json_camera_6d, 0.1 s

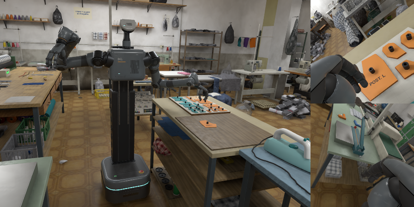R -599 -240 1411, -4 96 28, -26 26 -93, 96, tips 17 -13 122, 29 106 123, 6 107 125, -18 107 121. L 426 -39 2027, -2 97 26, -94 6 -33, 28, tips 17 -24 123, 25 -69 125, 6 -68 124, -13 -40 66. Base. Camera 583, 4 -96 -28
{"right": {"position": [-0.599, -0.240, 1.411], "rotation": [0.964, 0.106, -0.243, -0.263, 0.259, -0.930], "gripper": 0.096, "thumb": [0.017, -0.013, 0.122], "index": [0.029, 0.106, 0.123], "middle": [0.006, 0.107, 0.125], "ring": [-0.018, 0.107, 0.121]}, "left": {"position": [0.426, -0.039, 2.027], "rotation": [0.333, 0.249, -0.909, -0.943, 0.064, -0.328], "gripper": 0.028, "thumb": [0.017, -0.024, 0.123], "index": [0.025, -0.069, 0.125], "middle": [0.006, -0.068, 0.124], "ring": [-0.013, -0.040, 0.066]}, "base": [0.000, 0.000, 0.000]}

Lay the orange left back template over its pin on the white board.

{"right": {"position": [-0.599, -0.240, 1.411], "rotation": [0.964, 0.106, -0.243, -0.263, 0.259, -0.929], "gripper": 0.096, "thumb": [0.017, -0.013, 0.122], "index": [0.029, 0.106, 0.124], "middle": [0.006, 0.107, 0.125], "ring": [-0.018, 0.107, 0.121]}, "left": {"position": [0.421, -0.024, 1.973], "rotation": [0.374, 0.248, -0.894, -0.927, 0.068, -0.369], "gripper": 0.027, "thumb": [0.017, -0.025, 0.123], "index": [0.026, -0.069, 0.125], "middle": [0.006, -0.068, 0.124], "ring": [-0.013, -0.040, 0.066]}, "base": [0.000, 0.000, 0.000]}
